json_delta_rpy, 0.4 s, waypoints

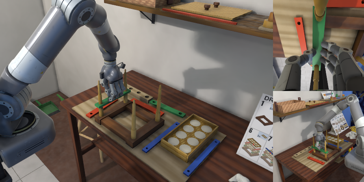R 542 20 144, 1 0 -100, -3 -100 0, 12, tips 0 -19 176, 30 16 178, 0 16 178, -30 16 178. Camera -133 -742 786, 64 56 -52, 66 -75 2

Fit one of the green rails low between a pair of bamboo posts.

{"arm": {"position": {"x": -0.8, "y": -0.7, "z": -12.6}, "rotation": {"roll": 0.0, "pitch": -0.2, "yaw": 0.0}, "grip": 0.00, "thumb": {"thumb_x": 0.0, "thumb_y": 15.0, "thumb_z": -6.0}, "index": {"index_x": 0.0, "index_y": -7.0, "index_z": -3.0}, "middle": {"middle_x": 0.0, "middle_y": -7.0, "middle_z": -3.0}, "ring": {"ring_x": 0.0, "ring_y": -8.0, "ring_z": -3.1}}}
